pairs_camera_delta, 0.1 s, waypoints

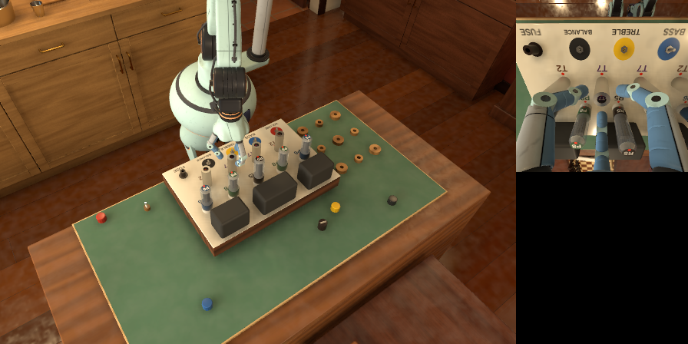R -74 -50 1152, -3 64 77, 100 -4 7, 48, tips 0 -31 146, 28 16 146, -28 16 146. Base. Camera 999, 3 -64 -77

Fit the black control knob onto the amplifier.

position x=+18 y=-26 z=-33 rotation rx=+0.0 ry=+0.5 rz=+0.3 grip=+1 thumb thumb_x=+0 thumb_y=+0 thumb_z=+0 index index_x=+0 index_y=+0 index_z=+0 middle middle_x=+0 middle_y=+0 middle_z=+0 | base forward=+0 left=+0 turn_left=+0.0
